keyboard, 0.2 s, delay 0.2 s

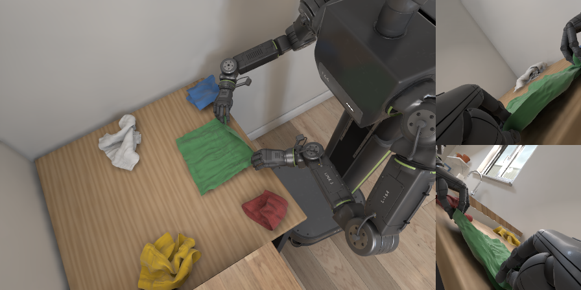R -49 957 639, -3 79 -61, -26 -59 -76, 0, tips 9 48 98, 18 38 103, 1 50 107, -11 40 102, -23 43 92. L 51 956 463, -58 80 13, 81 59 2, 0, tips 13 -37 103, 18 -47 106, 3 -44 104, -10 -40 102, -24 -42 92. Base. Camera 1802, -8 87 48, 100 9 0

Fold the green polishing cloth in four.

R> a6 r18 s4 i3 e2 l2 L> a7 r18 s4 i1 q1 l3
